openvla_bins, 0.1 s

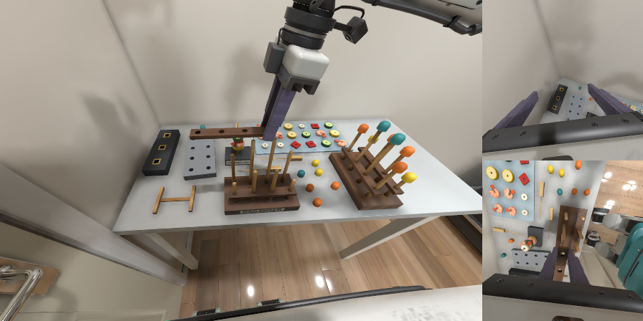R 60 -68 365, -18 67 72, 7 74 -67, 25. L -216 -340 281, -30 20 93, 85 -38 36, 128. Camera 459, 0 -68 -74

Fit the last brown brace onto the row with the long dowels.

145 128 129 128 128 128 1 128 128 128 128 128 128 255
